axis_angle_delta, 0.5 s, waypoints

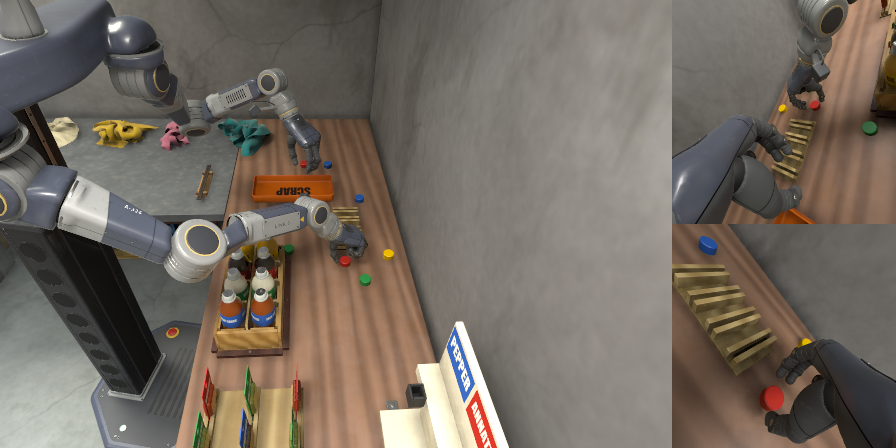R 583 158 32, 0 -1 -100, 82 58 0, 42, tips 15 18 125, 24 75 125, 6 76 126, -10 40 66, -21 39 59. L 426 333 200, 0 0 -100, -86 50 0, 37, tips 15 -21 124, 24 -73 125, 6 -73 125, -10 -41 66, -22 -39 60. Base. Camera 636 -624 834, -8 75 -66, 99 14 4

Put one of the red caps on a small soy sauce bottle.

right position: 0.0 0.0 -1.7; gripper: 2.2; thumb: 0.0 1.0 0.0; index: 0.0 -1.0 0.0; middle: 0.0 -1.2 0.0; ring: 0.0 0.0 0.0; little: 0.1 0.0 0.0
left position: 0.0 0.0 0.0; gripper: 3.7; thumb: 0.0 0.0 0.0; index: 0.0 0.0 0.0; middle: 0.0 0.0 0.0; ring: 0.0 0.0 -0.1; little: 0.0 0.0 0.0
